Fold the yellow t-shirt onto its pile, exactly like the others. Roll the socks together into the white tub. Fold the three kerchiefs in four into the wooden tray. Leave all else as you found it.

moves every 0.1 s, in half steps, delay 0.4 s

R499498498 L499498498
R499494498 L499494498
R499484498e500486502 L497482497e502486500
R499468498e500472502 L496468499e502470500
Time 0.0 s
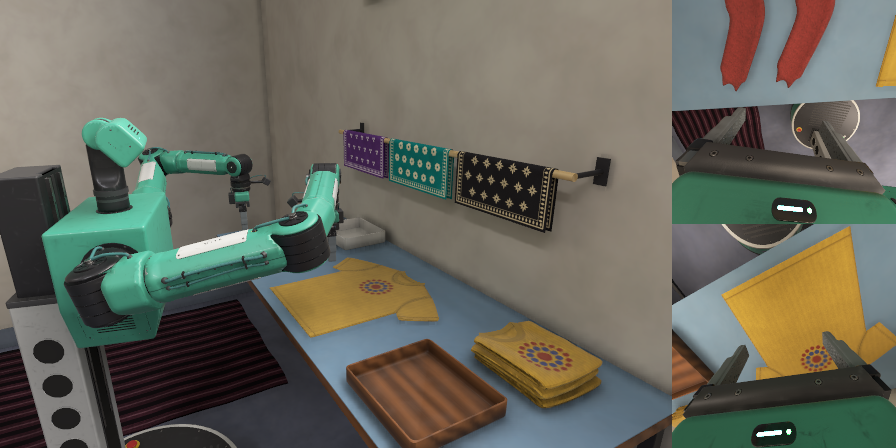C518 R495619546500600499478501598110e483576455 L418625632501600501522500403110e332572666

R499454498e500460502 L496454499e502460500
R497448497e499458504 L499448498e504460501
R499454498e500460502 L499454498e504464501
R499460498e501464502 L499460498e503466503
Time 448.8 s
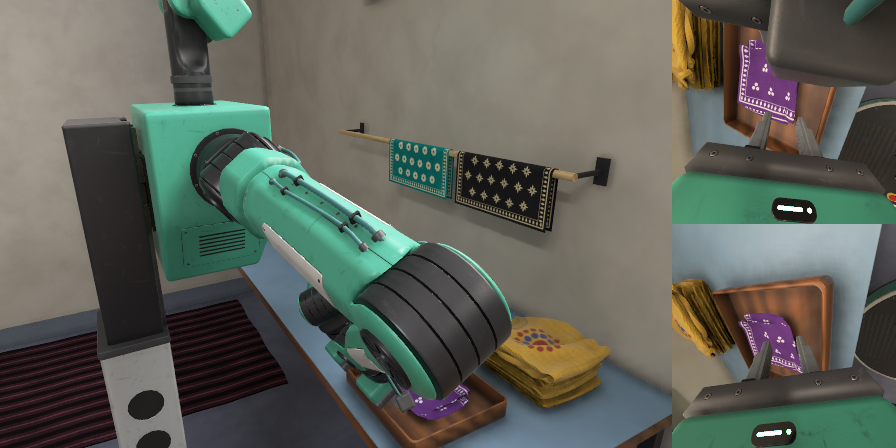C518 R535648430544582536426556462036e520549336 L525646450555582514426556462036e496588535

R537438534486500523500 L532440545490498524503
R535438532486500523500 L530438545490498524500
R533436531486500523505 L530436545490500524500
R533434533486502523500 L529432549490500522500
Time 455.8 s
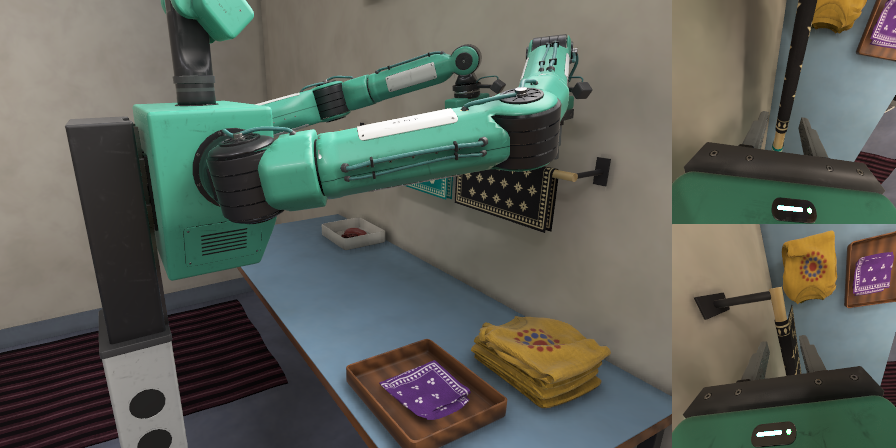C518 R617548497511599506412512455045e567520416 L589547549511599505412512455046e497517577

R497524503 L498526501
R496506501500500500497
R496498499
hold
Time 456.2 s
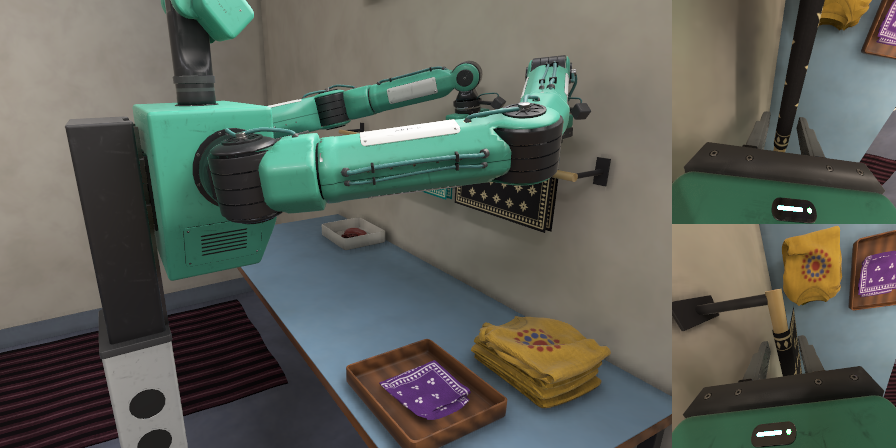C518 R618558497511599506412513455042e567526415 L590556550511599505412512455040e498522578

hold
hold
hold
hold
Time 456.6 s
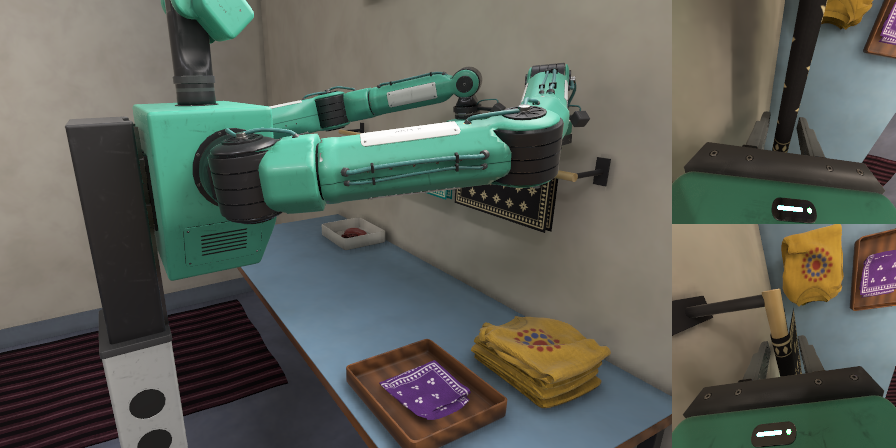C518 R618562498511599506412512455042e567526415 L590560550511599505412512455040e497523579

hold
R496496501
R496494501 L494496500
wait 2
R496498499
L496498501
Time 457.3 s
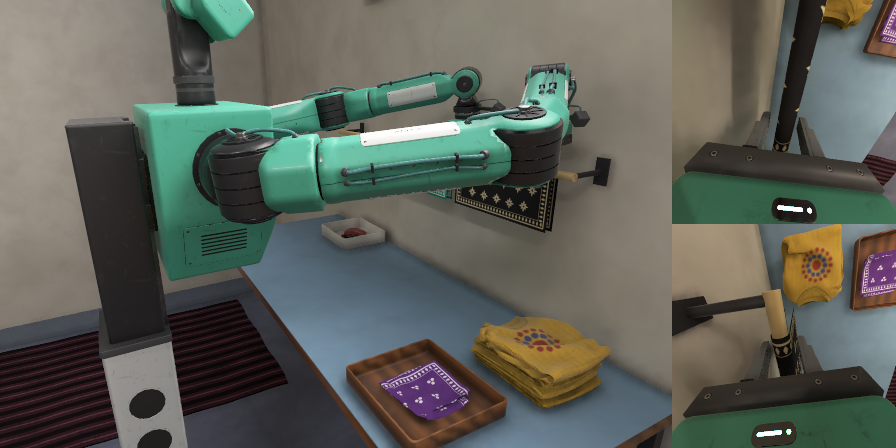C518 R618562498511599506412512455039e567526415 L590560550511599505412512455040e497523579

R496498499500500500497 L496498501500500500497
hold
R496498501500500500497 L496498501500500500497
hold
R496498501500500500497 L496498501500500500497
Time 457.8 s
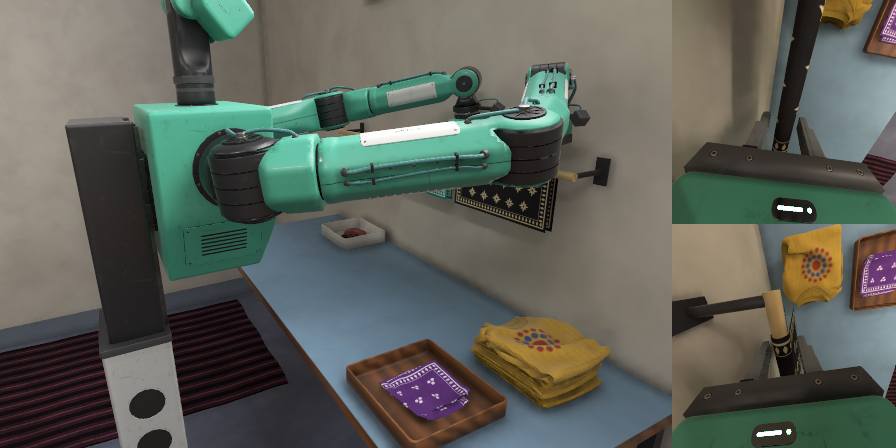C518 R618561497511599506412512455039e567526415 L590560550511599505412512455040e497523579

hold
R496496501500500500497 L496498501500500498497
hold
R498496501498500500497 L496498501500500500497
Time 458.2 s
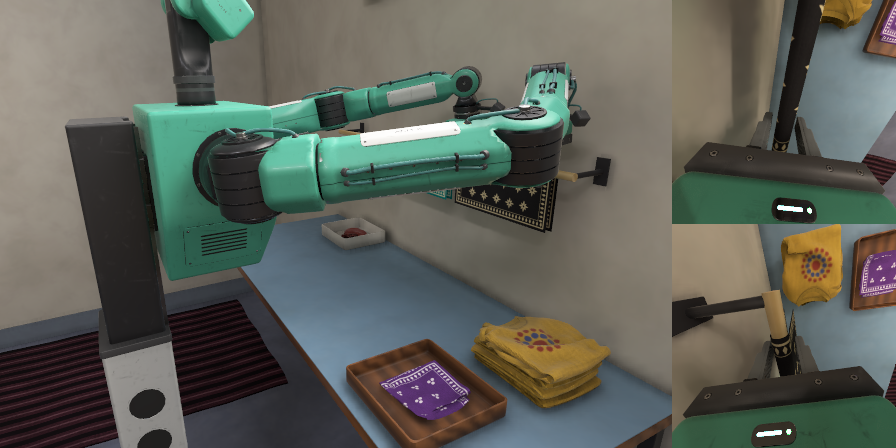C518 R618561497511599506412512455033e567526415 L590560550511599505411512455034e497523579

hold
R496498501500500500497 L496498501500500500497
R496498501
R496498501500500498497 L496498501500500500497
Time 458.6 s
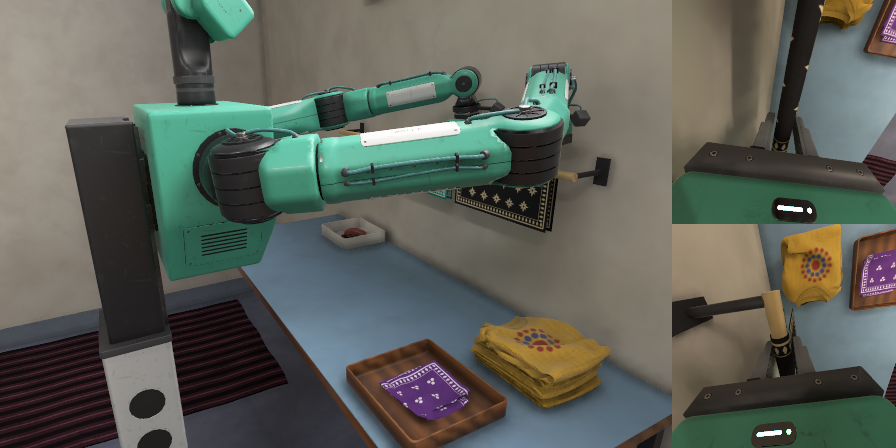C518 R618561497511599506412512455027e567526415 L590560550511599506412513455028e497523579

hold
L494498499500500500497
hold
hold
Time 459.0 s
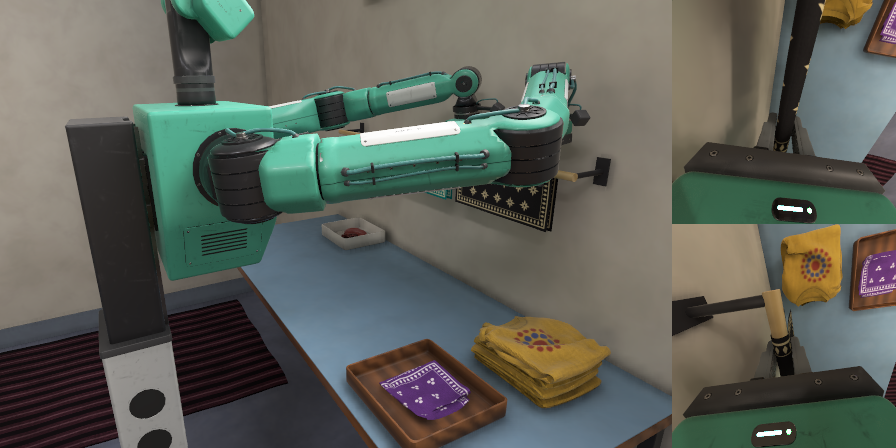C518 R618561498511599506412512455021e567526415 L590560550511599506412512455022e497523579

hold
hold
hold
R496498501500500500500
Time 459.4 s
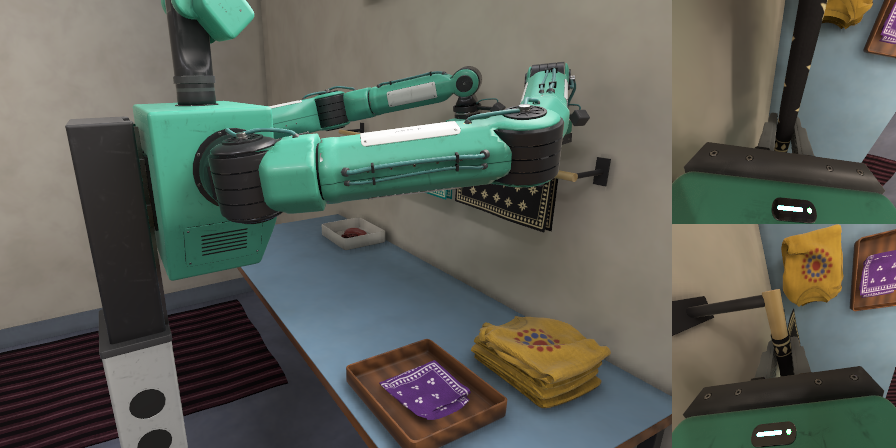C518 R618561498511599506412513455020e567526415 L590560550511599506412512455020e497523579

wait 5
R496492501 L494492499
R496486501 L494486499
R494482499 L492482498
R494478499 L492478498
R494478499500500500500 L492478498
R494480500 L492478498
R494482500 L492480500
R494482500 L492482500
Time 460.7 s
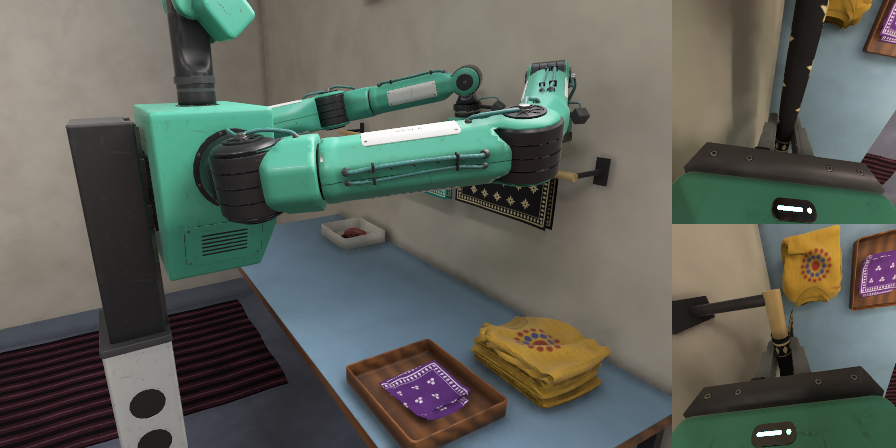C518 R618560497511599506412512455020e567526415 L590558550511599506411512455020e497522579

R494482500 L492482500
R494482500 L494484499
R494484499 L494486499
R494486499 L494488500
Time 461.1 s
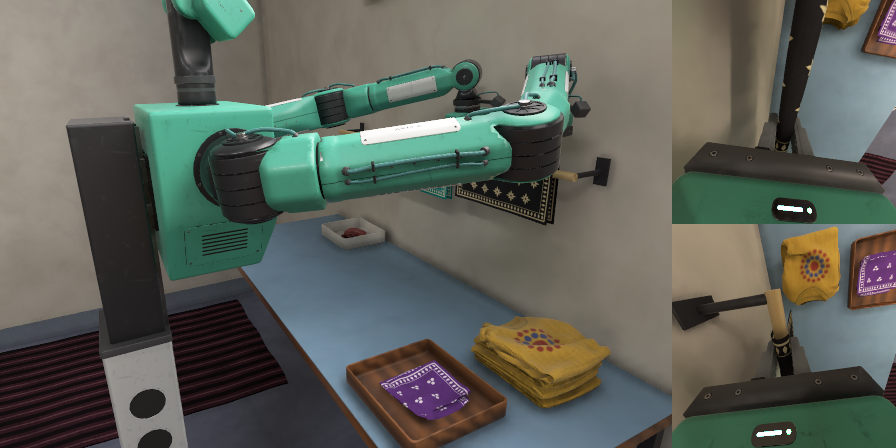C518 R618557497511599506412512455020e567524415 L590555550511599506411512455020e497521578

R496490499 L494488500
R494490500 L494488500
R494490500500500500497 L494488500
R496492501 L494492500500500500497
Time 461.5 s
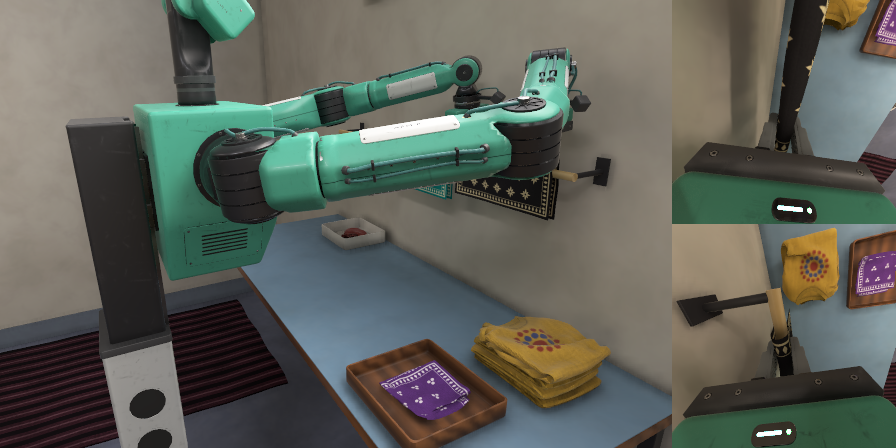C518 R617554497511599506412512455020e567523415 L590553550511599506411512455020e497520578

R498494501500500500497 L496494501
R498494501 L496494499500500500497
R496492501500500500497 L496492499
R494492500 L496492501498500500497
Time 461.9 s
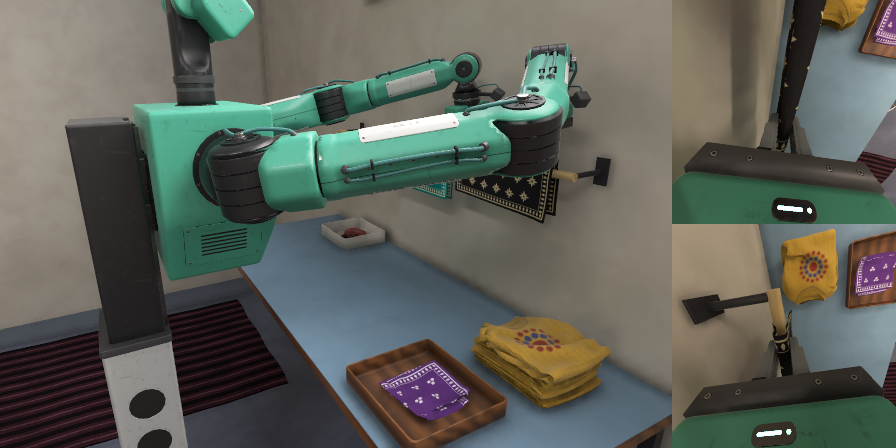C518 R617552497511599506412512455016e567523415 L589551549511599506412512455017e497519578

R494494500500500500497
R496496501 L495496503500500500497
R498496501500500500497
hold
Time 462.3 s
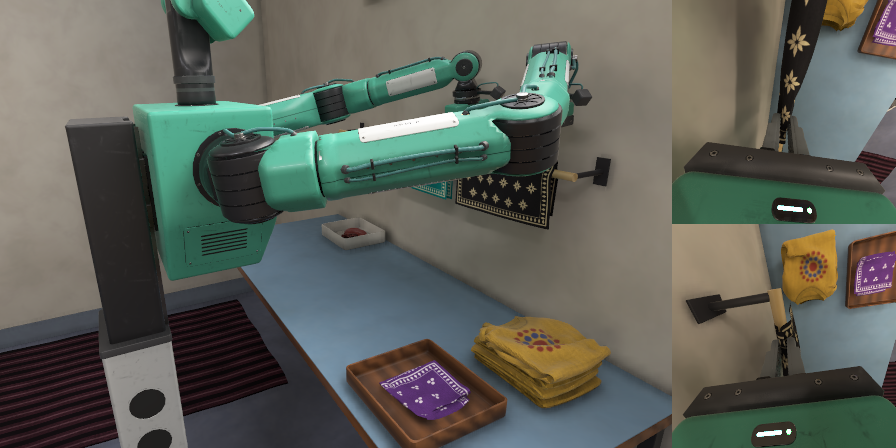C518 R617552497511599506412512455010e567522416 L589550549511599506411512455012e497518577

R496498501
hold
hold
R496498501499500498508
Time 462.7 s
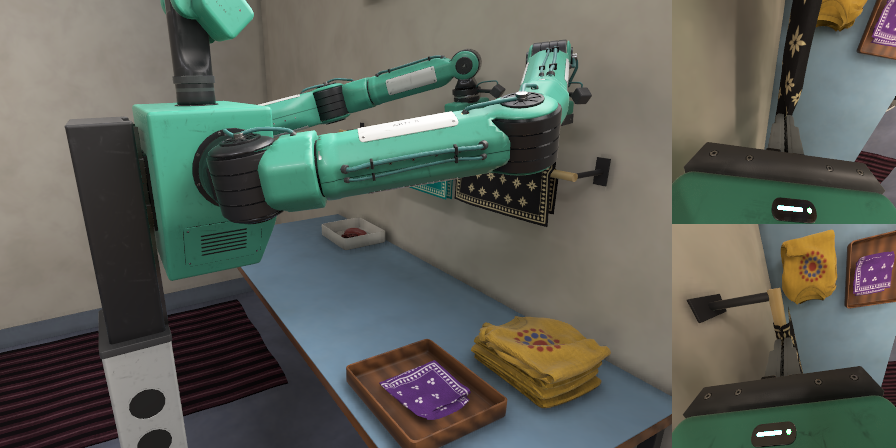C518 R617551497510599506411512455002e567522416 L589549549511599505411512455002e497518577

hold
R498498501500500500500
hold
hold
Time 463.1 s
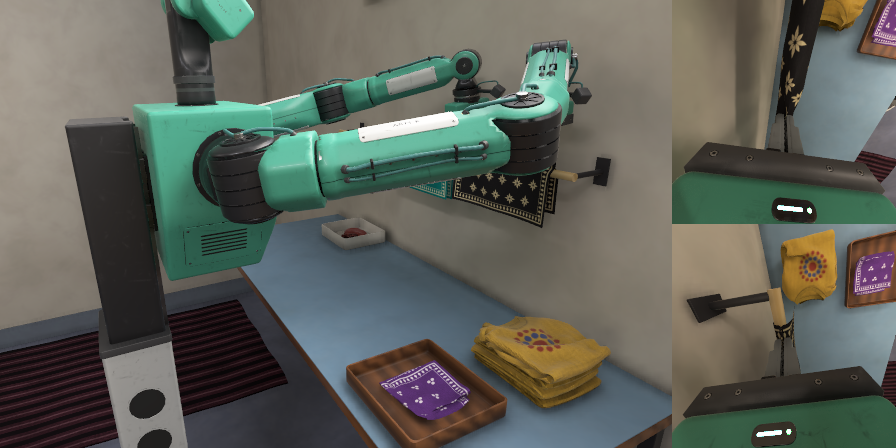C518 R617551497510599506411512455002e567522416 L589549549511599506411512455002e497518577

hold
hold
hold
hold
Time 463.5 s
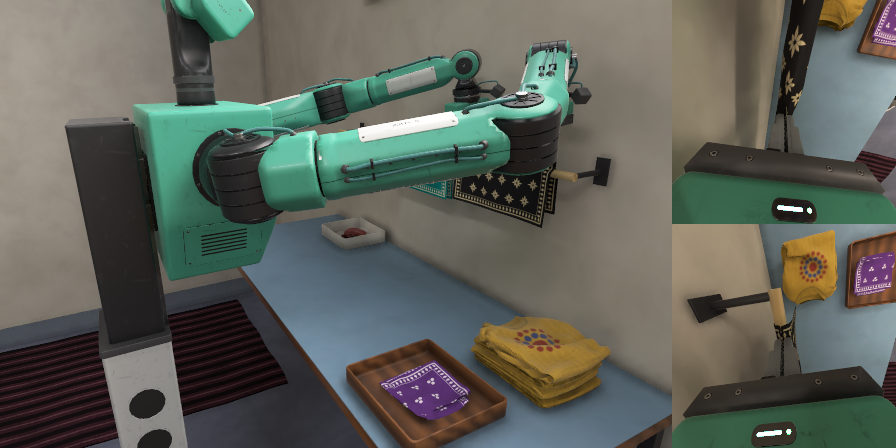C518 R617551497511599506412512455002e567522416 L589549549511599506411512455002e497518577

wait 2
R492480498500500498490 L496482501500500498500
R490462498 L496464501
R488450497500500498500e496472509 L492452498501500496500
R488450497500500498500 L488450497
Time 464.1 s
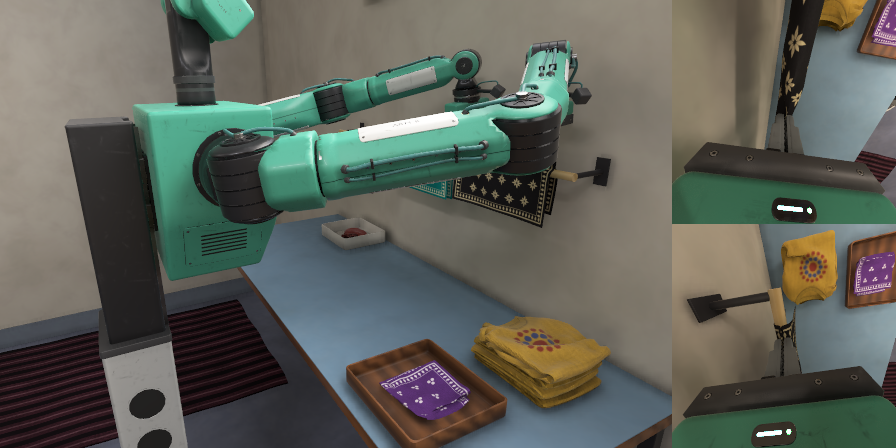C518 R617551497511599506412512455002e567522416 L589549549511599506411512455002e497518577

R486444497501500494500 L486444497501500496500e496468491
R483440494504500493500 L483440494503500495500
R478442490504500493500 L477444492504498493500
R470452486503500495500 L470452488504498493500
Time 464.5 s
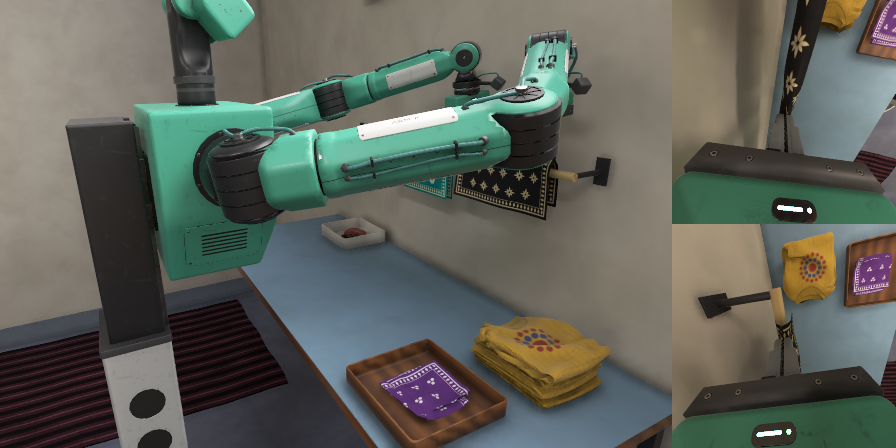C518 R616545497512599506412513455002e566519416 L589544549512599506412513455002e497515576

R460466488501498496500 L456466487
R447478489500496498500 L442480483500498498500
R433488489500494498500e490484466 L423490484500494498500e467492547
R424490491500492498500e489478462 L409492485500492500500e454476552
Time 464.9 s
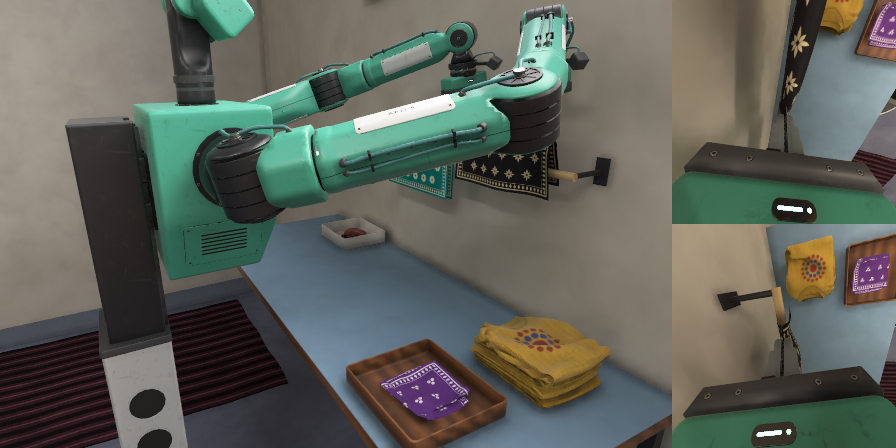C518 R613534495516598508412518455002e565513413 L586532548515598508412517455002e495509577

R421490494500490500500e490486473 L403490485500490500500e446460550
R425494501500488500500e497498487 L404492488498488500500e448462542
R436504508500486502500e501504496 L409504493498486501500e455480540
R446514519500484502500 L414514497497482503500e461496538
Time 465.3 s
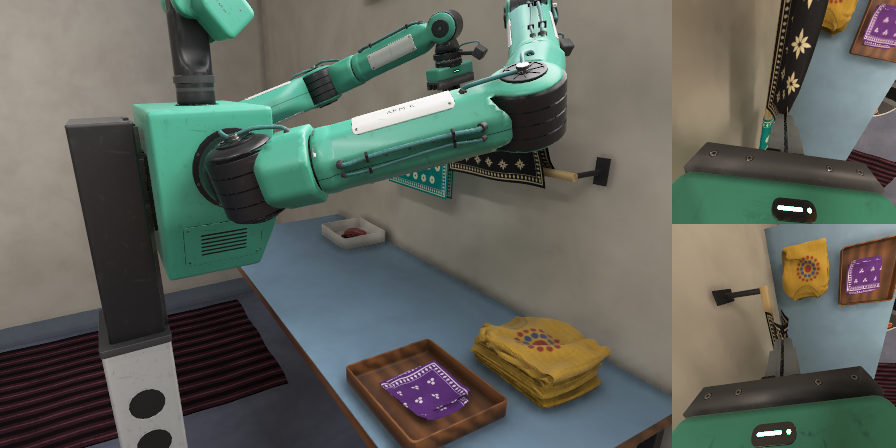C518 R603529492518598510414520453002e564511407 L575527544518598510414521453002e489506584

R451526529499478504500 L414528499497478505500
R454536536497472503500 L407538499497474505500
R454546542497468503500 L403548500497468505500
R454556550497466503500 L402556497497464505500
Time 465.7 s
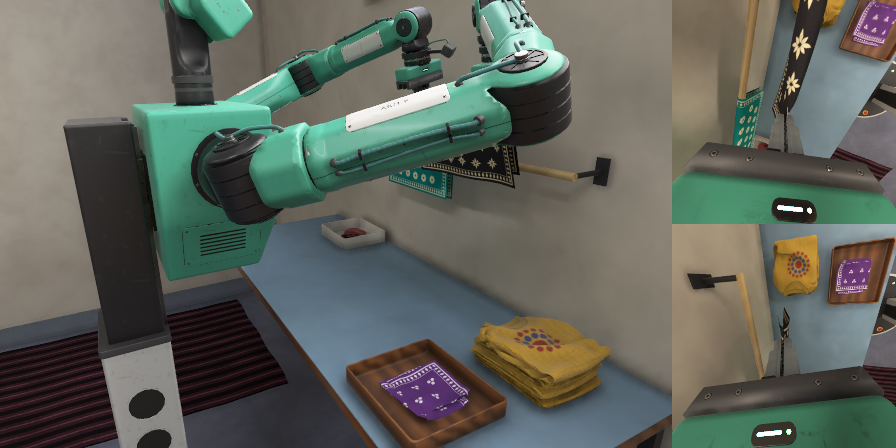C518 R588528492518598511418521446002e562509402 L556526542518598512418522446002e478499595

R457562555497462503500e511526544 L404564496495462505500e466520537
R460568560495462503500e512526551 L408568495494462507500e466520535
R459570562495462503500e510530556 L415570495494460507500
R461572564495462503500e509536560 L420574492495460505500
